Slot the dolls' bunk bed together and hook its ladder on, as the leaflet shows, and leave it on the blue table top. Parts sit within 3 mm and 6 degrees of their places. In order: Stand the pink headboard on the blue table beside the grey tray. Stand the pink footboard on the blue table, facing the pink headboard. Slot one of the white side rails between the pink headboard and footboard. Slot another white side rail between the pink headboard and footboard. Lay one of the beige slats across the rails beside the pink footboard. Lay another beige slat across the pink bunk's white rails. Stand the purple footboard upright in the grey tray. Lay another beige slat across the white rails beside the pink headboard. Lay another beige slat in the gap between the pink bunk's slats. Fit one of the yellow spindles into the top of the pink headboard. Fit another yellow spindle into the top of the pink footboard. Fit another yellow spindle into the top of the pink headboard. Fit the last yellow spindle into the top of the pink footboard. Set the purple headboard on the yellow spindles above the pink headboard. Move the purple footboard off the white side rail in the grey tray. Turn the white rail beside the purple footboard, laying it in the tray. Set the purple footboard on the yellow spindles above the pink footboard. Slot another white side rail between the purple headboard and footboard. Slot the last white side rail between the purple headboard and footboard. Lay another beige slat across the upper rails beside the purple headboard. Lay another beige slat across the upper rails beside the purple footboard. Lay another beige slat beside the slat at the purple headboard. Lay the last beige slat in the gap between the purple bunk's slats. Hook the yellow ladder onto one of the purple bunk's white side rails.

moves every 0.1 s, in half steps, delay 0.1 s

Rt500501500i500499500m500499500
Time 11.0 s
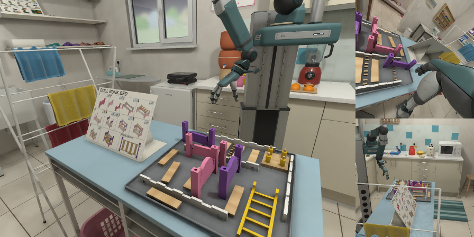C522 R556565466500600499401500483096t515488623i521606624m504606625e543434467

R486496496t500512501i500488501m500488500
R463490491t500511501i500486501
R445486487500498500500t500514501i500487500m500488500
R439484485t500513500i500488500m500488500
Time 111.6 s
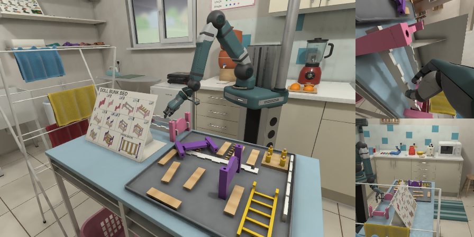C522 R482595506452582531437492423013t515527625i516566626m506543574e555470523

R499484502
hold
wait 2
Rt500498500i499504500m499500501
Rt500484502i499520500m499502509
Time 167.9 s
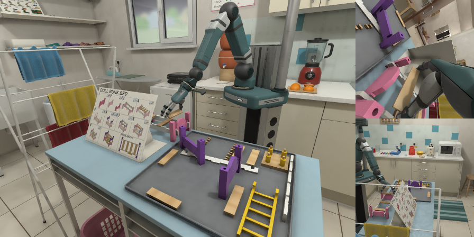C522 R491586482465592518439493421096t514480618i521612620m504628616e569463520

R498546504
R501524503
R501508503500500500500
hold
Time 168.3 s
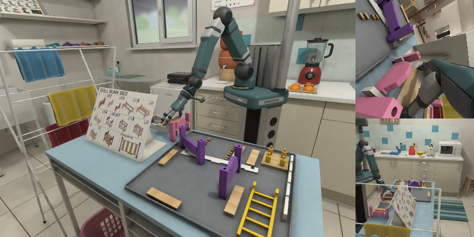C522 R490594482465592519439493421096t514480618i521612620m504628616e560469516

R500498500
R500500500
R501508498499500502500
R501514498497500501500
R500514500
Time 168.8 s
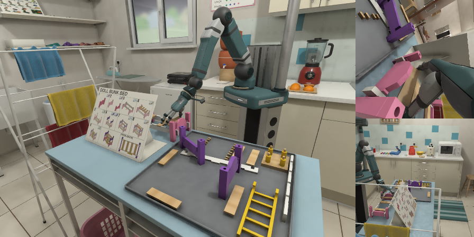C522 R490595482464592518439492421096t514480618i521612620m504628616e559469516

R500512500
R499508502500500500500
R499504502501500498500
R499502502502500496500
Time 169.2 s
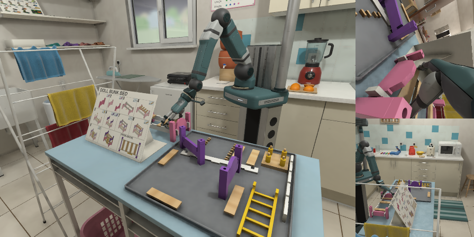C522 R490598482464592518439492421096t514480618i521612620m504628616e557471515

R500502500
R500502500501500498500
R500502500502500496500
hold
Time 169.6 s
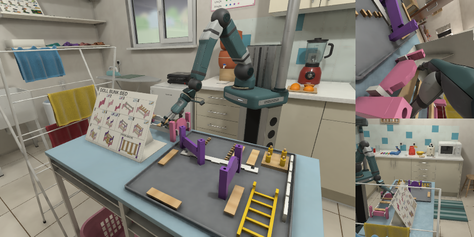C522 R490598482467592520439495421096t514480618i521612620m504628616e557471515

R498500499501500498500
R500502500501500498500
R501504498501500498500
R501506498501500498500
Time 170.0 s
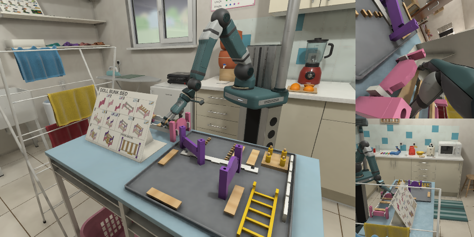C522 R490599482468593520439496421096t514480618i521612620m504628616e557471515

R501508498
R500510500
R500508500
R500506500
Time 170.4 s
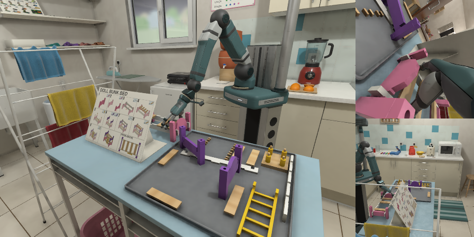C522 R490600482469593520439497421096t513480618i521612620m504628616e556472514

R500502500
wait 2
Rt501506502i500494502m500501500
Rt500502501i500498501
Rt499499499i500501499m500501499
Ri500501499m500499500
hold
Rt501500500
hold
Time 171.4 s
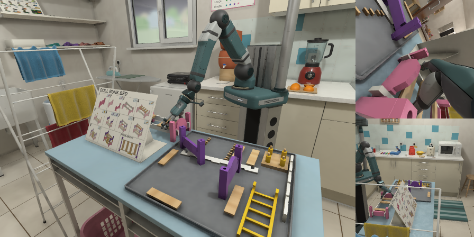C522 R490601482469593520439497421096t512479617i520614619m504628615e556472514

R500496500
R500476500
R500452500
R502436496i500504498m500497501
R504432486499498497500t501499500m500494502
